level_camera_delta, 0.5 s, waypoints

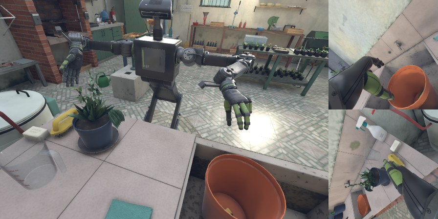R -381 264 699, 77 14 -62, -55 65 -53, 30, tips 55 104 75, 27 144 97, 4 153 102, -18 145 97, -40 123 85. L 279 356 430, 13 82 -56, 0 57 82, 90, tips 15 6 125, 23 -99 126, 6 -100 125, -10 -40 66, -22 -39 59. Camera 526, 2 57 82, 100 -4 0

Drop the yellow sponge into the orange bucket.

R499500500500499499499t500501499i500500500m500499500r500501500l500500501 L494484524500501500501t500500500i500499500m500499500r500500500l500500499
